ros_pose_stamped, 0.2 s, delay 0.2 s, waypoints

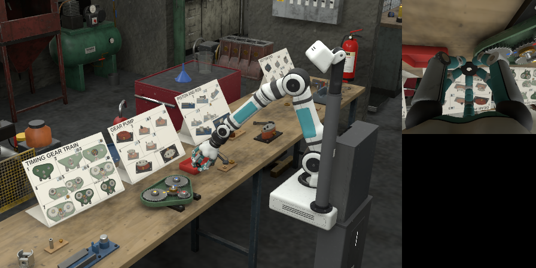R 603 138 109, 52 13 -84, 59 66 47, 31, tips 0 -23 146, 23 -7 145, 14 19 145, -13 19 145, -22 -7 146. Base. Camera -727 1859 1247, 55 -72 -41, -79 -61 0
pose: {position: {x: 0.6031, y: 0.1384, z: 0.1090}, orientation: {x: 0.376, y: 0.883, z: 0.171, w: 0.223}}
gripper: {position: 0.0307}
thumb: {thumb_x: 0.0000, thumb_y: -0.0233, thumb_z: 0.1458}
index: {index_x: 0.0228, index_y: -0.0075, index_z: 0.1454}
middle: {middle_x: 0.0141, middle_y: 0.0190, middle_z: 0.1455}
ring: {ring_x: -0.0134, ring_y: 0.0188, ring_z: 0.1454}
little: {little_x: -0.0216, little_y: -0.0073, little_z: 0.1458}
base: {forward: 0.0000, left: 0.0000, turn_left: 0.000}

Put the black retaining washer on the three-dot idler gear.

pose: {position: {x: 0.6073, y: 0.2162, z: 0.1092}, orientation: {x: 0.211, y: 0.965, z: 0.087, w: 0.126}}
gripper: {position: 0.0161}
thumb: {thumb_x: 0.0000, thumb_y: -0.0137, thumb_z: 0.1413}
index: {index_x: 0.0110, index_y: -0.0035, index_z: 0.1399}
middle: {middle_x: 0.0066, middle_y: 0.0082, middle_z: 0.1391}
ring: {ring_x: -0.0071, ring_y: 0.0097, ring_z: 0.1398}
little: {little_x: -0.0100, little_y: -0.0036, little_z: 0.1398}
base: {forward: -0.0002, left: 0.0004, turn_left: 0.000}
